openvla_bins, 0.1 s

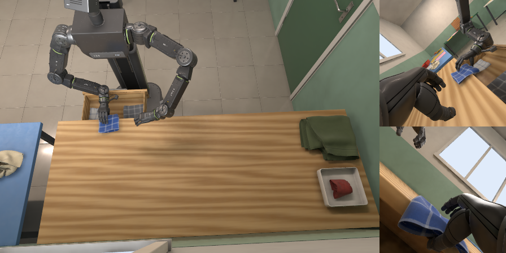R -528 -38 1567, 10 95 30, 8 29 -95, 64, tips 13 2 105, 18 78 105, 4 79 105, -11 77 102, -23 78 91. L -278 -33 1423, -34 38 86, 94 6 35, 44, tips 12 -11 104, 18 -67 105, 3 -68 105, -11 -68 102, -24 -70 91. Base. Camera 2217, 0 -38 -92

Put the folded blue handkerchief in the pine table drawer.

128 126 127 126 128 128 200 128 128 128 128 128 128 128 128 128 128 130 128 128 129 127 128 128 128 128 128 128 139 128 128 128 128 128 128 128 128 128 128 128 128 128 128 128 128 128 128
